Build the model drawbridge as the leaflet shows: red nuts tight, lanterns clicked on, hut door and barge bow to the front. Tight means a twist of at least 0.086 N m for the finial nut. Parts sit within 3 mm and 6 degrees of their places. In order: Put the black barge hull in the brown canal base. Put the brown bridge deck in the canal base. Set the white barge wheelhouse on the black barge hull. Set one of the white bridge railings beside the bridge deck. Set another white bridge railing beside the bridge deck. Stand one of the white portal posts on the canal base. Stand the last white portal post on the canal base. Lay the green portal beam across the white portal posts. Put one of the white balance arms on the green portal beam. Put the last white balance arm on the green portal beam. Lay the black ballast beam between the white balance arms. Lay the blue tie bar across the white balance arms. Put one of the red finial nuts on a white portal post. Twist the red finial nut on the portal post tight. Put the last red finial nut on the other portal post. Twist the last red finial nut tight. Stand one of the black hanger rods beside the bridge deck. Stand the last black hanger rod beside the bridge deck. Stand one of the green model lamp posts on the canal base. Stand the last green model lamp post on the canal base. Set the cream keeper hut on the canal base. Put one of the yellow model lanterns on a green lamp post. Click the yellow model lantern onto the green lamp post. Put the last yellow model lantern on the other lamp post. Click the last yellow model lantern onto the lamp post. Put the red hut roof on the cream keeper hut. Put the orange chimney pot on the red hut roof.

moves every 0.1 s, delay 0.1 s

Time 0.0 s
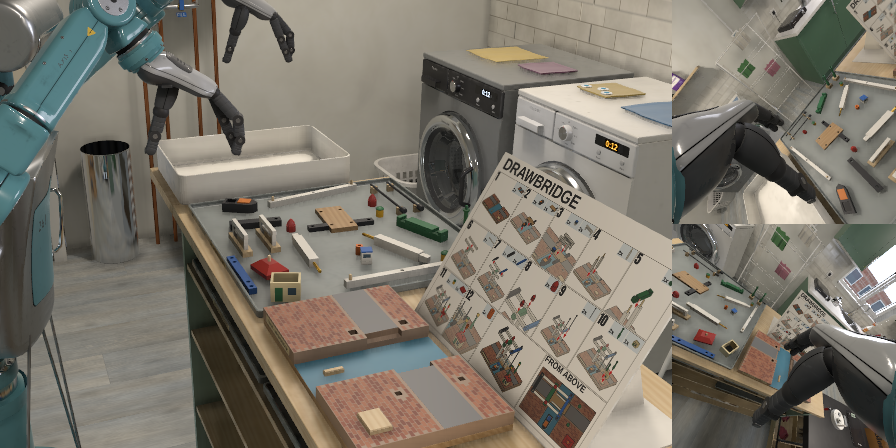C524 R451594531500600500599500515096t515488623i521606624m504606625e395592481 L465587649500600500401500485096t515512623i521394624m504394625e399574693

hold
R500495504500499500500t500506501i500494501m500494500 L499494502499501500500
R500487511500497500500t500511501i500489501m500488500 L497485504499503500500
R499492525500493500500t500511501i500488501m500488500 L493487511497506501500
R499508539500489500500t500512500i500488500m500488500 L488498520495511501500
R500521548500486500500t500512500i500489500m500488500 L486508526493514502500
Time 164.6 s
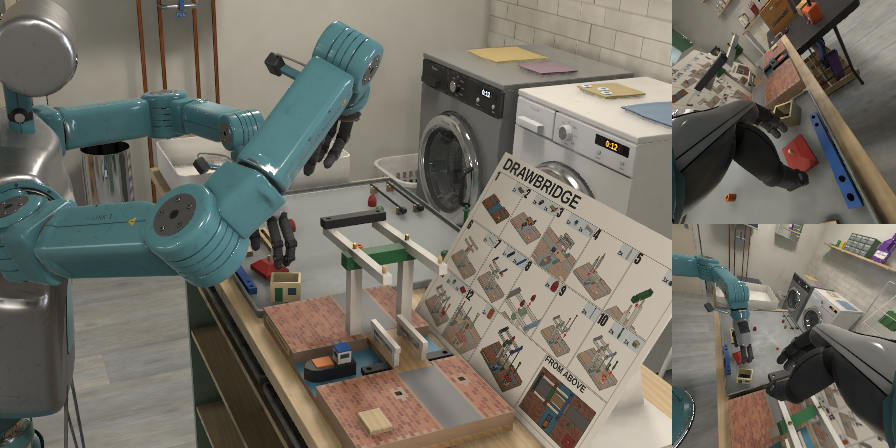C524 R495599531466593515539500592032t515523624i521570625m504570625e461600465 L473659582500600500442500582069t515495624i521411626m504411625e417619659

R500500500500500500500
hold
L500501500
L500508500
L499516500
L500516501
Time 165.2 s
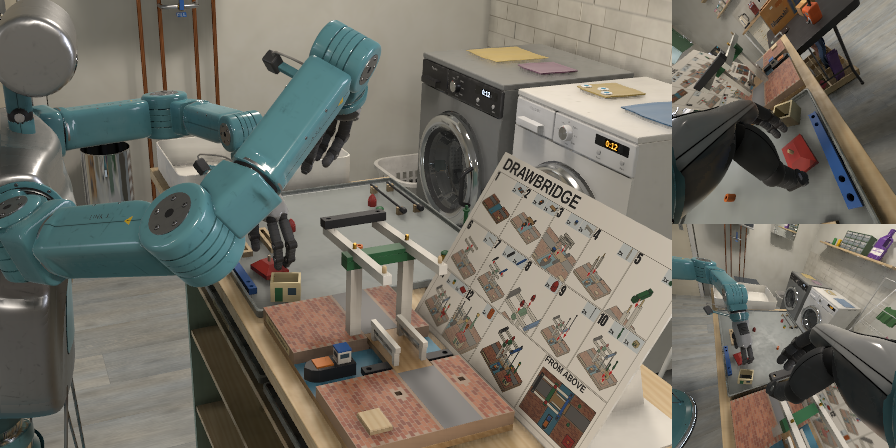C524 R494599531466593515540500591032t515523624i521570625m504570625e461599465 L473660582500600500442500582069t515495624i521411626m504411625e417619659

L500512500e499503501
hold
L500502500
hold
Lt500493500i500504500m500505500
hold
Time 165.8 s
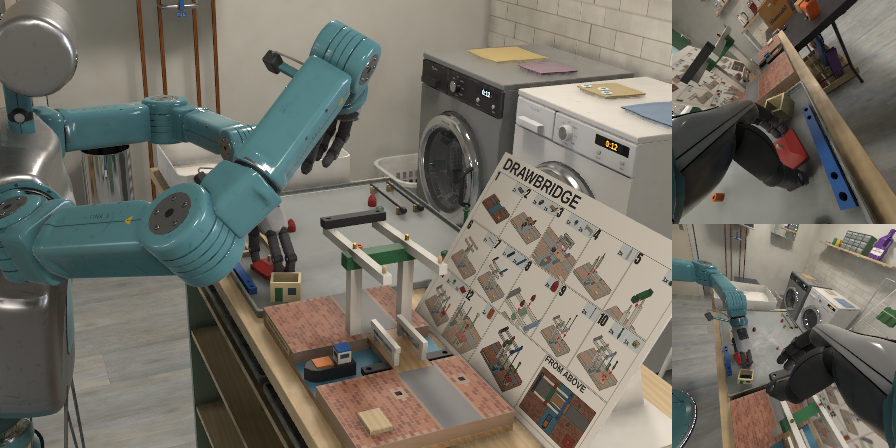C524 R494599531466593515540500591032t515523624i521570625m504570625e461599465 L473666582500600500442500582069t515495624i521411626m504411625e417622659

Lt500494500i500504500m500505500
Lt500495500i500504500m500505500
Lt500496500i500505500m500505500
Lt500496500m500505500
Lt500501500i500505500m500500499
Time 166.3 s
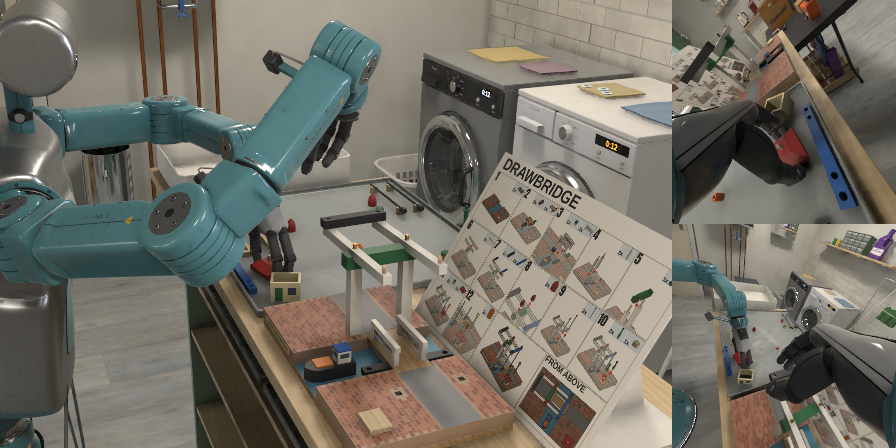C524 R494599531466593515540500591032t515523624i521570625m504570625e461599465 L473666582500600500442500582055t515487624i521418626m504418625e417622659

Lt500497500i500502500m500501500
Lt500489499i500505499m500503499
Lt501481498i500509499m500506499
L500497500t501481498i500511499m500507499
L500493500t501481498i499512499m500508499
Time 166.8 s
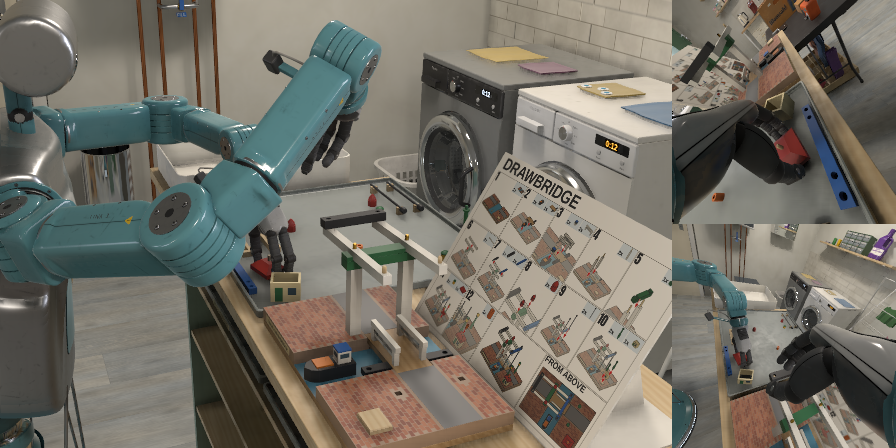C524 R494599531466593515540500591032t515523624i521570625m504570625e461599465 L473666582500600500442500582051t515486624i521420625m504419625e417622659

L500493500t501481497i499513498
L500496500
hold
hold
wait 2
L510501504
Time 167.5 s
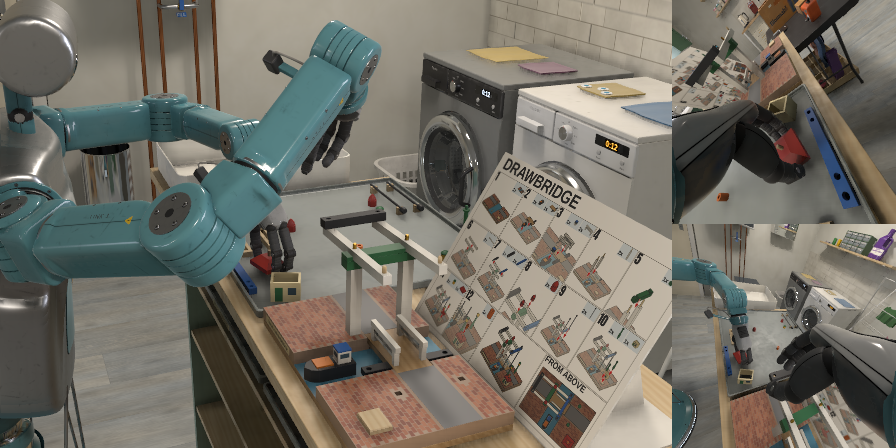C524 R494599531466593515540500591032t515523624i521570625m504570625e461599465 L473664582500600500442500582051t515486625i521420625m504420625e417620659

L520501508501501499500
L522502509
L519502507
L512504504
L504506502
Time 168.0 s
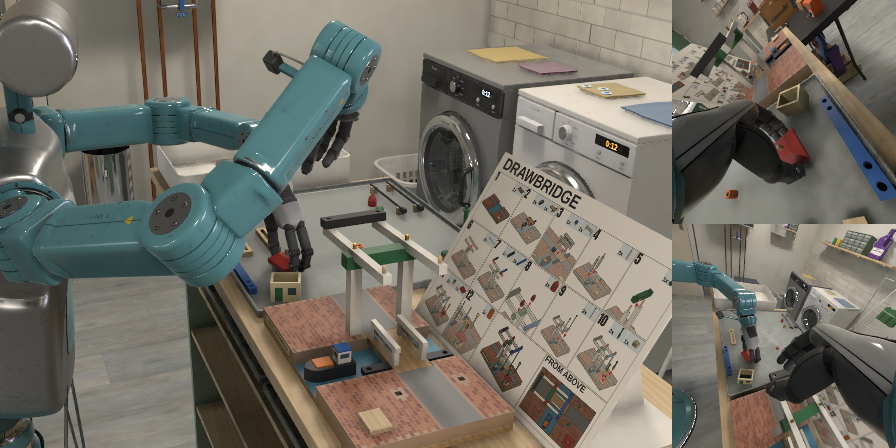C524 R494599531466593515540500591032t515523624i521570625m504570625e461599465 L482664585500600501443500582051t515486625i521420625m504420625e419622656

L501505501501500499500
hold
hold
hold
hold
Lt500485498i500509499m500506499
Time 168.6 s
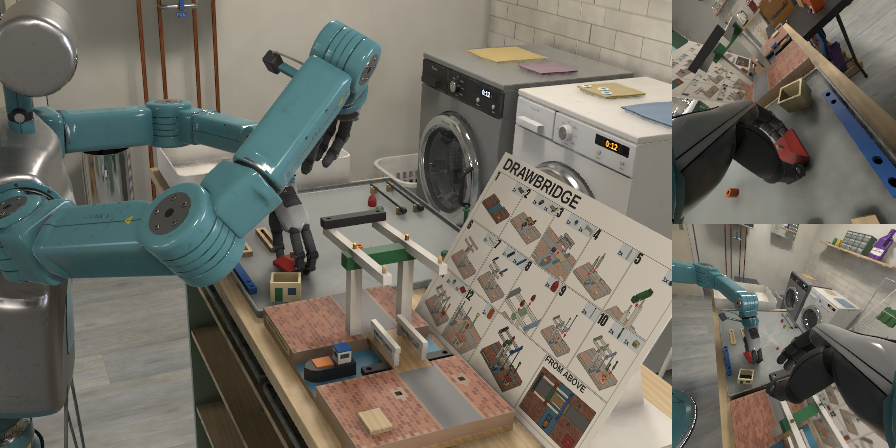C524 R494599531466593515540500591032t515523624i521570625m504570625e461599465 L483666586501600502443499582053t515487625i521420625m504419626e419622656

Lt500495500i500503500m500502500
Lt500501500i500499500m500499500
Lt500501500i500499500m500499500
Lt500502500i500498500m500498500
Lt500502500i500498500m500498500
Lt500504500i500496500m500496500
Li500497500
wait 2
L500498499t500501500i500499500m500499500
L500489499
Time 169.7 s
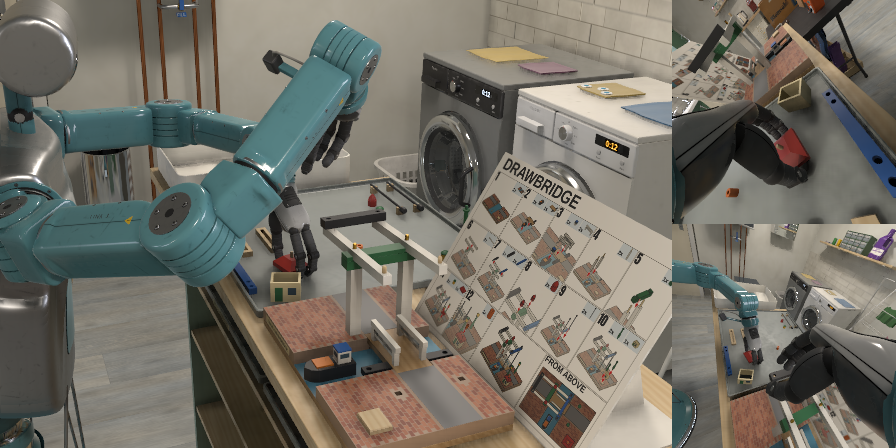C524 R494599531466593515540500591032t515523624i521570625m504570625e461599465 L483666586501600502443499582062t515492625i521415625m504415625e419622656

L500479500
L499473500e501484499
L499473500t500498500i500503500m500503500e501482499
L498476499500496501500t500492500i500508500m500509500
L496481498499492501500t500489500i500512500m500512500
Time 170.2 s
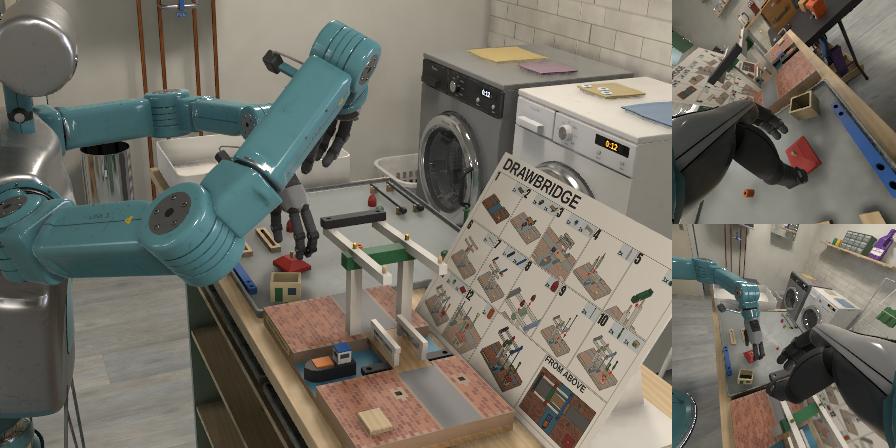C524 R494599531466593515540500591032t515523624i521570625m504570625e461599465 L483655585501600502443499582063t515492625i521415625m504414625e420616656

L493489498499487500500t500489500i500512500m500512500
L491497498500484500500t500490500i500512500m500513500
L490500497500482500500t500490500m500506500
L490501496500482500500t500491500i500505500m500506500
L490500496500482500500t500496500i500504500
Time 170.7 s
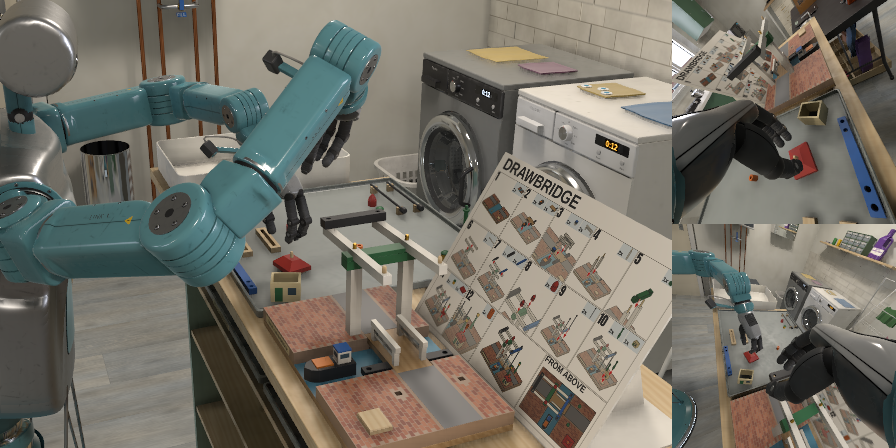C524 R494599531466593515540500591032t515523624i521570625m504570625e461599465 L479650584500600501424500566030t515477625i521432626m504432626e418611658

L490500497500482500500t500499499i500502499m500502499
L491500497499482500500t500493498i500506499m500503499
L491500496499482500500t500497500i500501500m500501500e501490496
L490500496500481500500t500494499i500503500m500502500e502488494
L490500496500481500500t501491498i500505499m500503499
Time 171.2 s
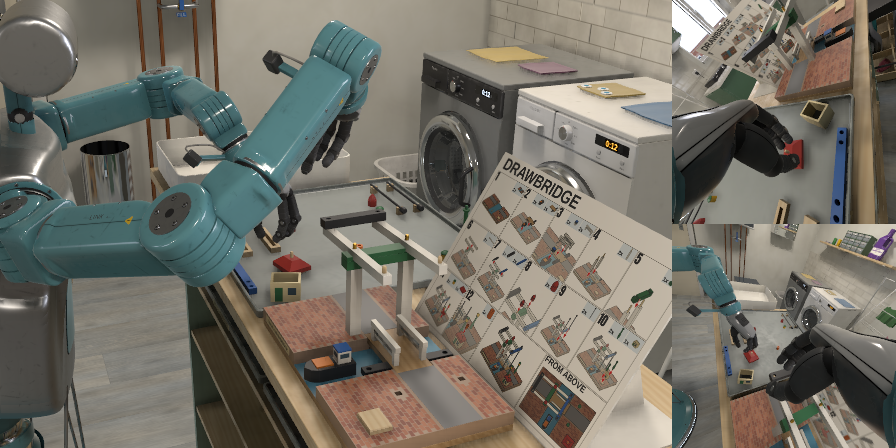C524 R494599531466593515540500591032t515523624i521570625m504570625e461599465 L473650582500600500407500537017t515469624i521438625m504436625e418606657

L490500497500482500500t500502500i500498500m500499500
L490500497500482500500
L490500497500482500500
L490500496500482500500
L490500496500482500500
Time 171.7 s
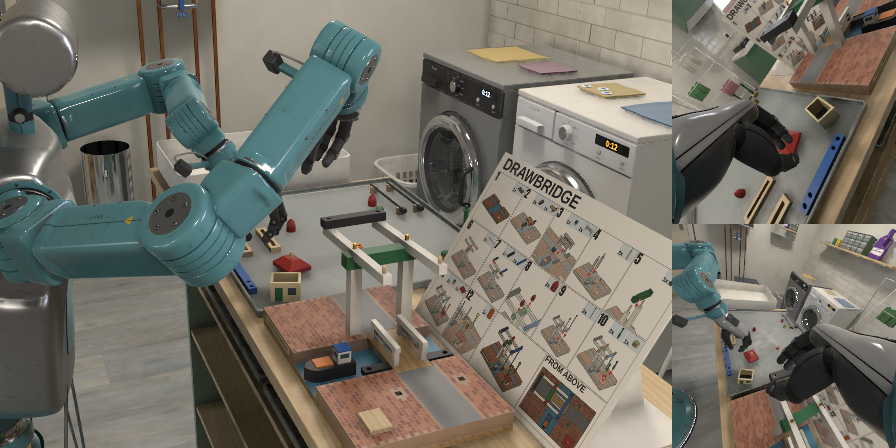C524 R494599531466593515540500591032t515523624i521570625m504570625e461599465 L468650581501600500400501502019t515470624i521436625m504436625e420602652

L490500496500482501500e506491484
L490500496500482501500
L491502497500483500500
L494512498500487500500
L496521499500492500500
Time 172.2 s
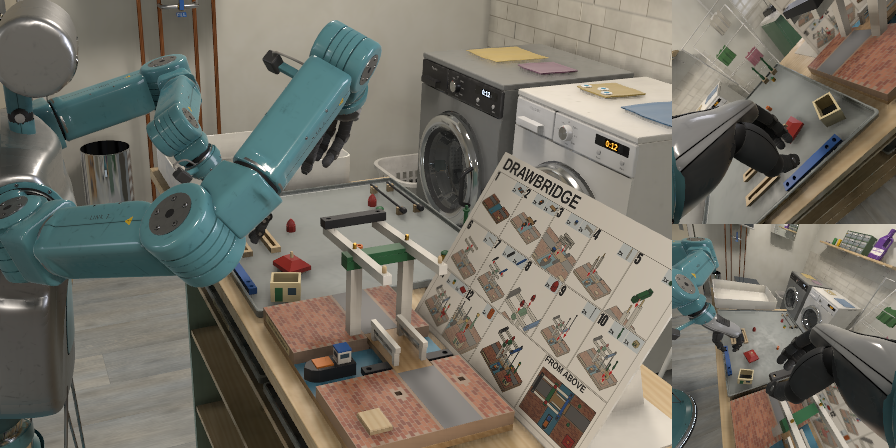C524 R494599531466593515540500591032t515523624i521570625m504570625e461599465 L462651579500600500405500469020t515470624i521436625m504435625e423599643

L498522499
L499517500
L500509500
hold
hold
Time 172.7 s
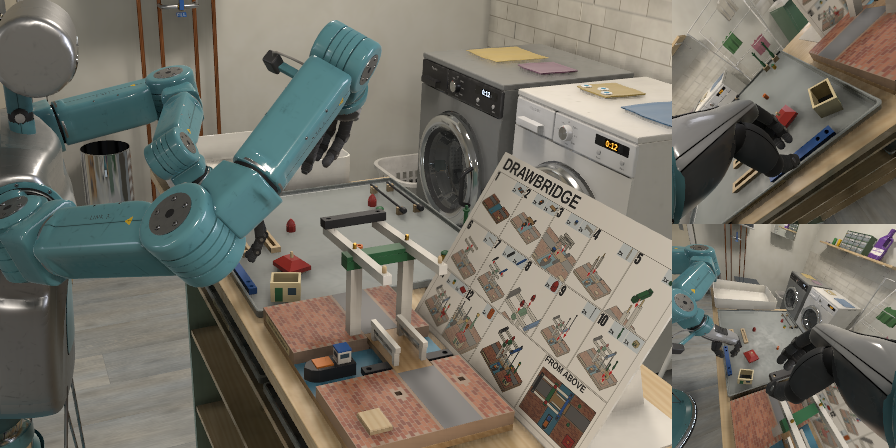C524 R494599531466593515540500591032t515523624i521570625m504570625e461599465 L461659579500600500407500462020t515470624i521436625m504435625e425604641

hold
hold
L500507500
L500513500
L501513500
L502509500
